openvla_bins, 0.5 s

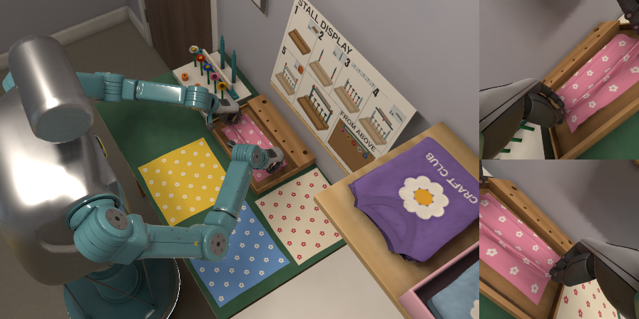R 98 29 1550, -1 51 86, 85 -45 28, 0, tips 13 44 124, 22 48 125, 4 44 123. L -37 -126 1646, -1 50 86, -85 45 -27, 0, tips 17 -52 119, 21 -71 126, 5 -39 118. Base. Camera 1399, 2 -51 -86

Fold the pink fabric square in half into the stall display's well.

128 128 128 128 128 128 0 128 128 128 128 128 128 128 128 128 128 128 128 128 128 128 50 126 144 129 128 128 128 128 128 128 128 128 128
